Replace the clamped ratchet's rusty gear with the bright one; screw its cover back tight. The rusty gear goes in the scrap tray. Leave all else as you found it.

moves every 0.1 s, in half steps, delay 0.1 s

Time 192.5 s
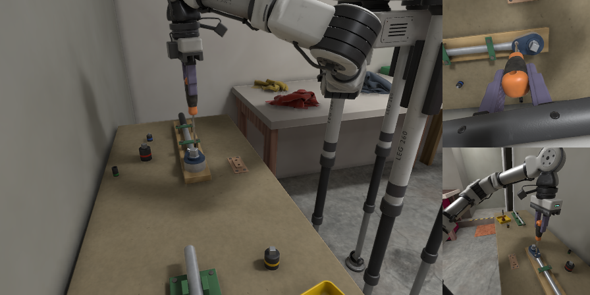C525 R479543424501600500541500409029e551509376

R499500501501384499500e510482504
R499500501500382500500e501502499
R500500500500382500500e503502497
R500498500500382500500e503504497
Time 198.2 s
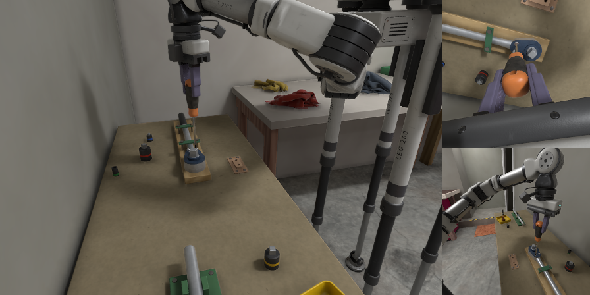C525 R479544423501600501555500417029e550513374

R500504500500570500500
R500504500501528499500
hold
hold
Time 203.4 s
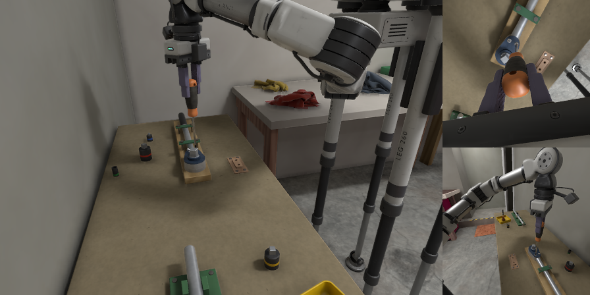C525 R479544423499600501568500574029e551514374

R501502501500614500500e499498501
R500502500500614500500e494506500
R500502500500614500500e499498501
R500502500500614500500e494506500
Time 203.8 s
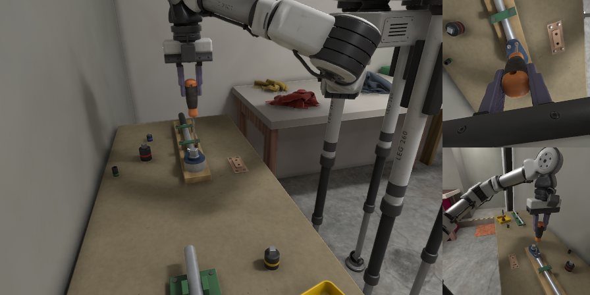C525 R479545423500600502600500502029e551513374

R500502500500614500500e499496501
R500502500500614500500e494506500
R500502500500614500500e499498501
R500504500500614500500e497498503
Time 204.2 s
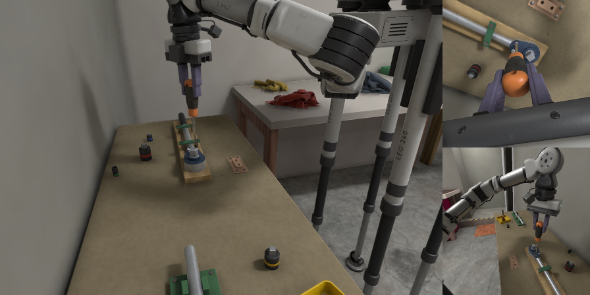C525 R479545423501600501570500429029e550513374

R500504500500606500500e503490503
R500502500500568500500
R500502500500528500500
hold
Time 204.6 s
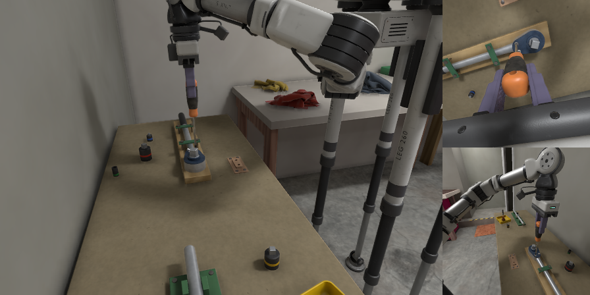C525 R479545423501600500509500400029e550512375

hold
R499496501500484500500
R499492501500462500500
R501490501500428500500e516462510
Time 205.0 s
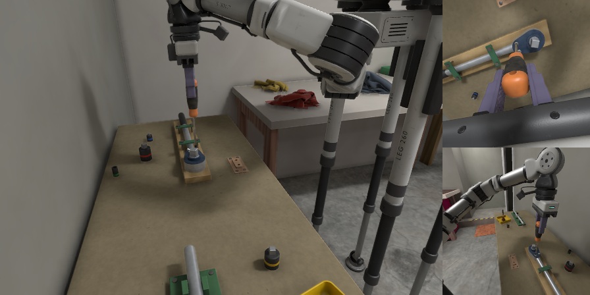C525 R479544423501600500510500401029e550512375

R501494501500400500500e524452513
R500498500500386500500
R500500500501384499500e511482506
R500498500501384499500e503502497
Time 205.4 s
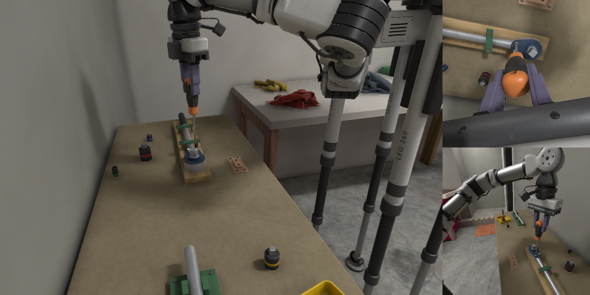C525 R479543424501600501567500426029e554504377

R500500500501382501500e500510494
R500500500500382500500e499508496
R500500500500382500500e500508497
R497498500500382500500e503498500
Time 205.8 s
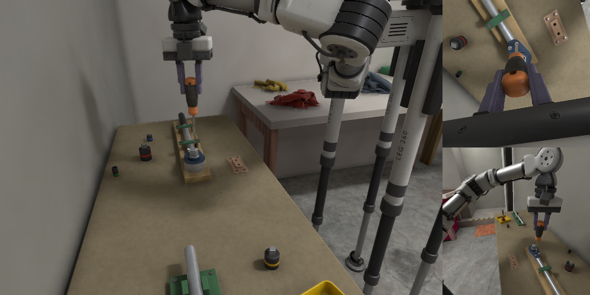C525 R479543424500600502600500500029e555505376

R499500499500382500500e501502499
R500498500500382500500e503498500
R500500500501382501500e501502499
R500500500500382500500e500500500
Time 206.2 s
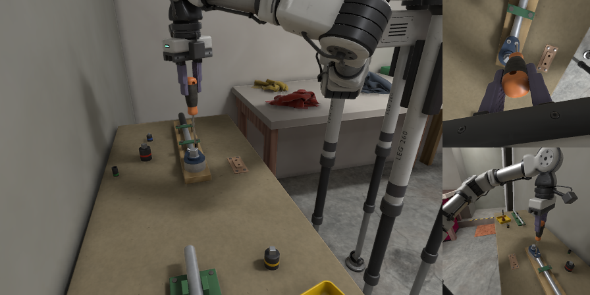C525 R479543423499600501567500574029e555505376

R500500500501382499500e501496501
R500500500501382499500e497502500
R500500500500382500500e503492503
R500500500500382500500e500494503
